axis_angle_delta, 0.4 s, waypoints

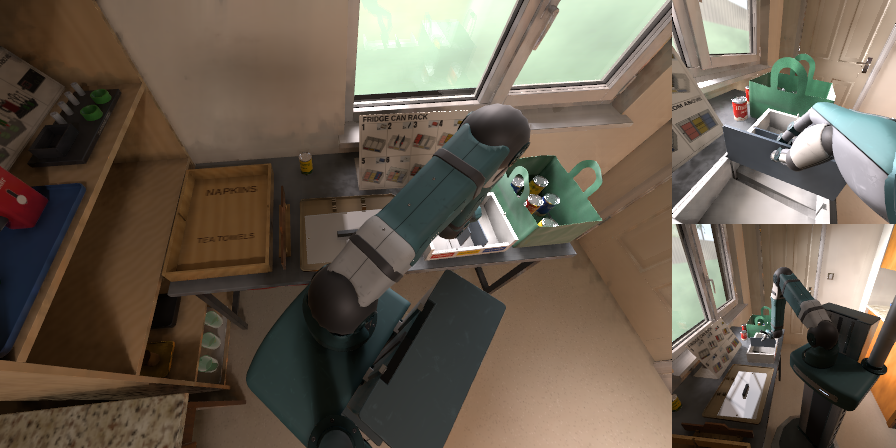R -17 -565 954, 34 -47 -81, -71 -69 11, 0, tips 16 41 124, 21 53 126, 2 53 125. Base. Head -52 58. Camera -18 118 1742, 32 -42 -85, -79 -61 0

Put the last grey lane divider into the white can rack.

position: 0.0 0.0 -1.5; rotation: 0.79 0.54 0.31 0.4; thumb: 0.5 3.5 -1.9; index: -0.3 -2.5 -1.3; middle: 0.2 -0.9 -0.5
base: 0.0 0.0 0.0
head: 0.4 -0.1
